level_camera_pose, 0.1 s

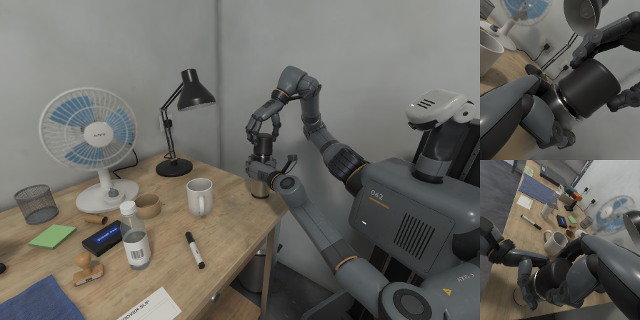R 93 266 736, 2 100 0, -91 2 -41, 58, tips 16 12 124, 27 84 125, 6 88 125, -15 79 121. L 89 355 761, 18 8 98, 98 -1 -18, 45, tips 17 -9 123, 26 -71 125, 6 -69 125, -15 -75 121. Camera 1377, 1 43 90, 100 -2 0
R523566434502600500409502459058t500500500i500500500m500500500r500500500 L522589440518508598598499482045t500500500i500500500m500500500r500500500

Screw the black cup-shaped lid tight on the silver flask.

R523567434502600499400502499044t504538490i498475496m500486498r500497500 L522589440517508598598499483030t501470497i498522494m500512495r501507499
